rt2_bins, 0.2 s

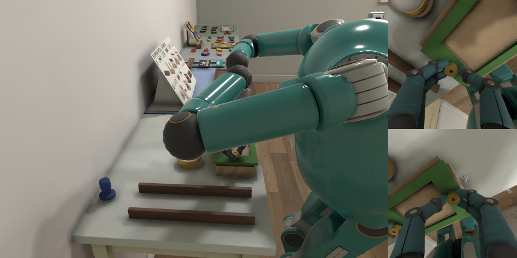R 331 -97 72, 1 0 -100, -29 -96 0, 15, tips 0 -17 145, 12 16 146, -12 16 146. L 294 64 74, -1 4 -100, -58 -81 -2, 15, tips 0 16 145, 12 -15 146, -12 -17 146. Base. Camera 173 803 563, 29 -83 -48, -95 -31 -3

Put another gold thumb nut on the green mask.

0 128 128 126 128 128 128 254 128 128 128 128 128 128 128 128 128 128 128 126 128 128 128 254 128 127 127 128 128 128 128 129 126 128 128 128
